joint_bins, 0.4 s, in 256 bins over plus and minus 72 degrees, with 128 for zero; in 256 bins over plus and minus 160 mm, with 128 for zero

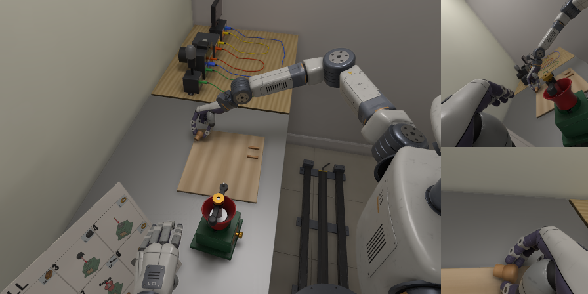R joints 102 67 -118 86 92 -27 48, 650 -393 35, 16 47 -87, 95 -32 0, 25, tips 15 25 124, 24 63 126, 6 66 126, -10 40 66, -22 40 59. L joints 58 52 -38 98 123 -64 -47, 539 149 203, 10 -57 -82, -15 81 -57, 96, tips 15 12 123, 21 -106 124, 4 -106 125, -13 -107 122, -28 -104 102. Torso joints 628. Base. Camera 375 408 835, 17 -67 -72, -97 -24 0

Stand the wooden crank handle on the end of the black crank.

129 128 129 128 128 127 128 21 129 135 127 127 125 127 128 124 127 128 128 127 129 128 127 128 128 128 128 128 128 128 255 128 128 128 128 128 128 128 128 128 128 128 128 128 128 128 128 128 128 128
